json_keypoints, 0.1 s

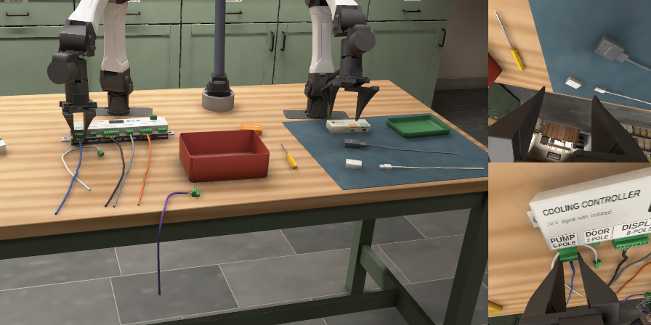R 317 -389 37, 25 6 -97, -20 98 1, 25. L 327 304 107, 51 -6 -86, -3 100 -9, 75. Camera 1971 -198 762, -89 13 -43, 12 99 6
{"right": {"points": [287.9, -395.7, 153.5, 321.8, -410.5, 37.2, 313.1, -366.9, 37.6]}, "left": {"points": [265.5, 311.7, 209.7, 325.6, 351.6, 102.7, 328.5, 257.0, 111.3]}}

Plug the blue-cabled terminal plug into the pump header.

{"right": {"points": [286.9, -395.6, 153.7, 320.0, -405.6, 37.5, 313.1, -371.8, 37.7]}, "left": {"points": [265.5, 311.7, 209.8, 325.7, 351.5, 102.7, 328.5, 256.9, 111.3]}}
